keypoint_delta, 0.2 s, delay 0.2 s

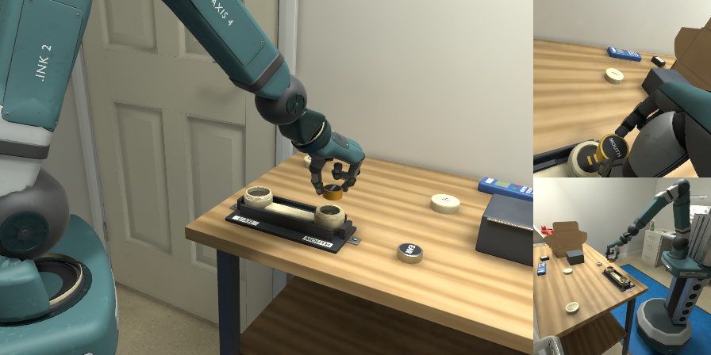R 125 370 812, -3 94 33, 98 -3 19, 19, tips 15 23 124, 15 68 125, 6 45 62. Base. Camera 480, 0 40 92, 100 -1 0

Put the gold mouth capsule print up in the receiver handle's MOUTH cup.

R502531519512499501482500497t501513497i502487496m500500500 B500500500
